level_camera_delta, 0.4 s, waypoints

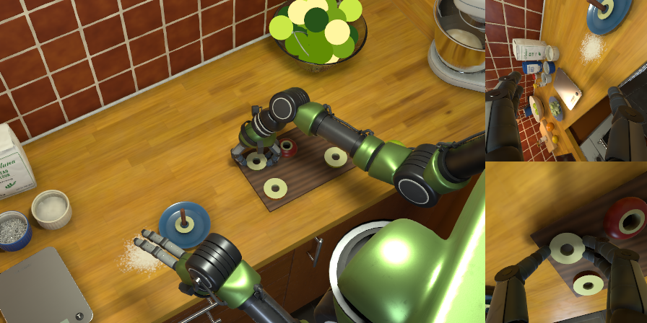R 52 1418 866, 0 100 0, 99 0 15, 47, tips 0 -32 145, 12 32 147, -12 32 147. L -142 1228 505, -63 62 46, 50 78 -37, 126, tips 0 75 145, 12 -74 147, -12 -74 147. Camera 1443, 1 85 52, 100 -1 0

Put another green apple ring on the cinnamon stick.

R500486499500500500485t500509498i500492499m500493499 L500500500i500500500m500500500
